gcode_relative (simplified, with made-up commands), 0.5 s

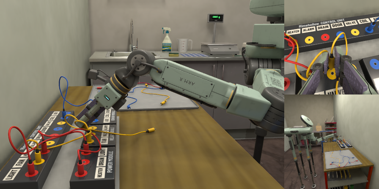R 876 194 87, 69 -14 -71, -21 -98 0, 12. Base. Camera 768 894 357, -9 -96 -27, -100 9 0

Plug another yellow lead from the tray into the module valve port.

G91 G1 X-2.9 Y-0.7 Z-3.4 A0.0 B0.0 C0.0 S11.3
